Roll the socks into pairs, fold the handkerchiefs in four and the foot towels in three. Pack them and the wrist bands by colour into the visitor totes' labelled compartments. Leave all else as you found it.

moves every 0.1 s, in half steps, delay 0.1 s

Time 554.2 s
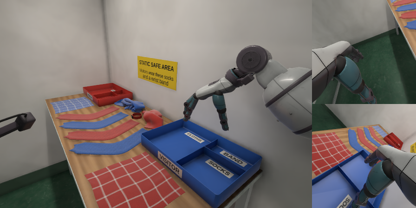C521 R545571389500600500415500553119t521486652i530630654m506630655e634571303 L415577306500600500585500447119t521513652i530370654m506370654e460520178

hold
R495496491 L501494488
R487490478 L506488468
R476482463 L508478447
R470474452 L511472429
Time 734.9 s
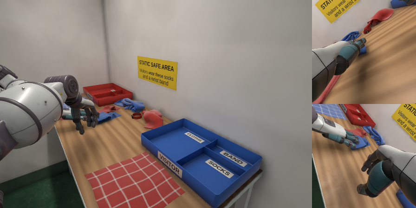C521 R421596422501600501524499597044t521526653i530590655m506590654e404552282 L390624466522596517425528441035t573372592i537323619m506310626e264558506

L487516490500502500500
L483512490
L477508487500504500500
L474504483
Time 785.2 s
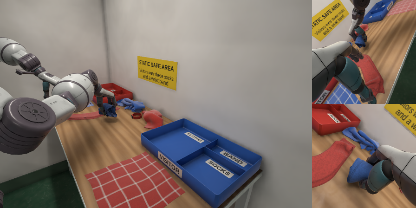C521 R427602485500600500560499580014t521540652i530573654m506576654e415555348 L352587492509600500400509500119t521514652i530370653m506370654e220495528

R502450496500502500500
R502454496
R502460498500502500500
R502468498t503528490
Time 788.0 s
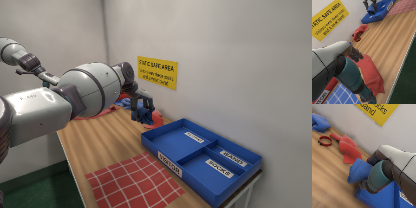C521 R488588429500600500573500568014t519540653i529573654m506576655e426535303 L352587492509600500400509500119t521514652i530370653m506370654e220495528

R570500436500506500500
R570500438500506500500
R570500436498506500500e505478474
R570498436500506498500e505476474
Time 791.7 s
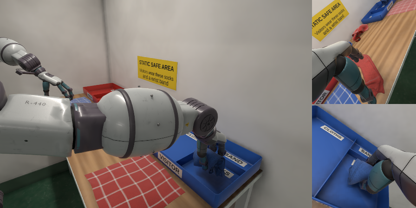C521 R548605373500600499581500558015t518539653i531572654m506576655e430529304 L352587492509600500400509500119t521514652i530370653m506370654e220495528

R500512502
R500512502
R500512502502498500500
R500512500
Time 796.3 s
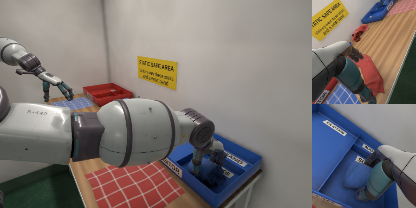C521 R547609373500600500581500559073t521511653i530604655m506604654e429531304 L352587492509600500400509500119t521514652i530370653m506370654e220495528

R498446500
R496440502e504474468
R490438499e503472462
R482440496e497476457
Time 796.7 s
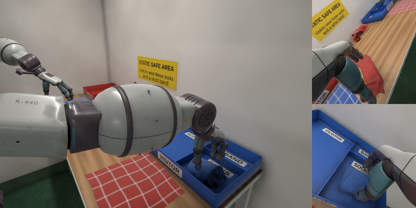C521 R546597372500600500581500559073t521511653i530604655m506604654e429526298 L352587492509600500400509500119t521514652i530370653m506370654e220495528

R474444495e493478455
R471452492
R468460494
R474470495
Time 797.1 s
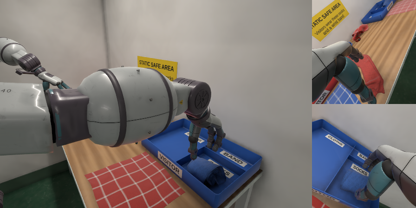C521 R540587371500600500581500559073t521511653i530604655m506604654e428522288 L352587492509600500400509500119t521514652i530370653m506370654e220495528

R482476498
R490488499
hold
hold
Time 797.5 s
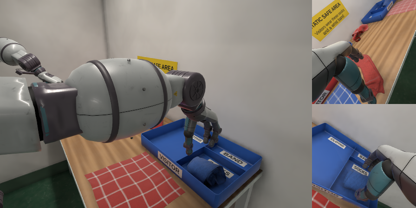C521 R537584371500600500581500559073t521511653i530604655m506604654e427521285 L352587492509600500400509500119t521514652i530370653m506370654e220495528

hold
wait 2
R477498509500496500500t500504500i500497500m500497500
R451498522500492500500t500507500i500493500m500493500
R427496533500488500500t500510500i500490500m500490500
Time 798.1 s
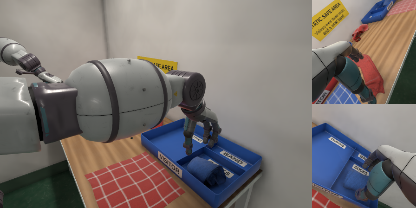C521 R535583372500600500580500560069t521513653i530603655m506603654e426521283 L352587492509600500400509500119t521514652i530370653m506370654e220495528

R413494540502484500500t500511500i500490500m500489500
R402492544502482500500t500502500i500498500m500499500
R397492548500482502500t501511499i500492499m500497500
R397494548500482502500t500499500i500497500m500498500e489490474
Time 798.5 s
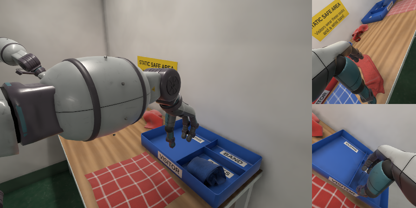C521 R516582381501600500573499569051t521523653i530594655m506594654e422520275 L352587492509600500400509500119t521514652i530370653m506370654e220495528

R395494548502482502500t500502500i500497500m500495500
R395494548502480502500t500505500i500496500m500498500
R395494550500480502500t501517497i500489498m500495499
R395496550500482502500t499500500i500501500m500499500
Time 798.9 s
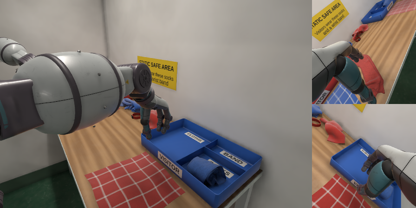C521 R495581391501600500563499578039t522529653i530587654m506590654e420519271 L352587492509600500400509500119t521514652i530370653m506370654e220495528

R395500550502484504500t499494501
R397508550502484502500i500506501m500502501
R399514550500486502500
R399518550500486502500e500520514
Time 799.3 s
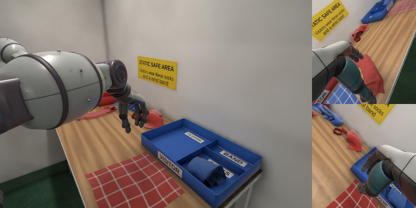C521 R473582401501600500553499585042t521527653i530589655m506589655e418523272 L352587492509600500400509500119t521514652i530370653m506370654e220495528

R399518550500486502500
R397520550500486502500
R397520552500488502500
R399520550500488500500
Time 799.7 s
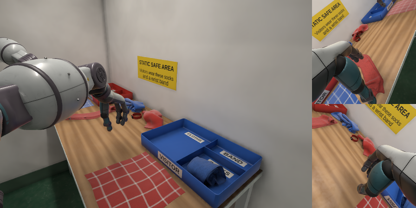C521 R452585412501600500545500589042t521527653i530589655m506589655e418529276 L352587492509600500400509500119t521514652i530370653m506370654e220495528

R399520550500486500500
R399518550502486500500
R397520550500488502500
R397520550500488502500e492542545
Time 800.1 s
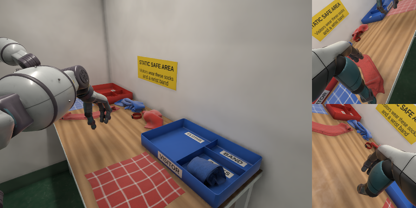C521 R431590423501600500537499593042t521526653i530589655m506589655e417538284 L352587492509600500400509500119t521514652i530370653m506370654e220495528

R399520550500486500500e492542547
R401520550500486500500e490546551
R399522548500488502500e486550553
R410514545502490500500e486544551
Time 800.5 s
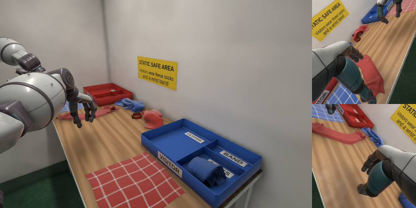C521 R410594433500600500528500596042t521526653i530589655m506589655e414548295 L352588492508600500400508500119t521514652i530370653m506370654e220495528

R421514539500490500500
R436514528500492500500
R455508523500494500500
R476504511
